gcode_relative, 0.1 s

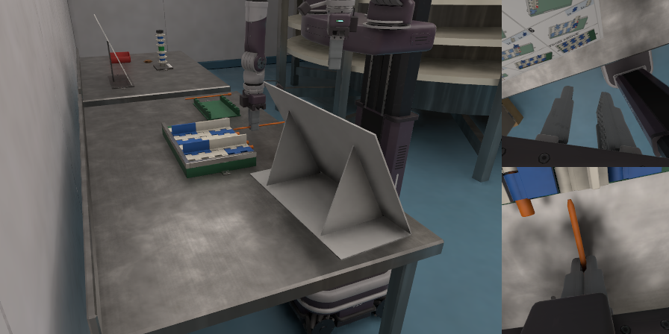R 361 -60 39, -1 0 -100, 0 -100 0, 5. L 269 259 311, -1 -1 -100, -49 -87 1, 30. Base. Camera 856 1133 520, -34 -83 -44, -93 38 0

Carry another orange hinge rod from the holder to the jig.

T1 G91 G1 X4.2 Y-0.2 Z-0.4 A0.0 B0.0 C0.0 S0.0
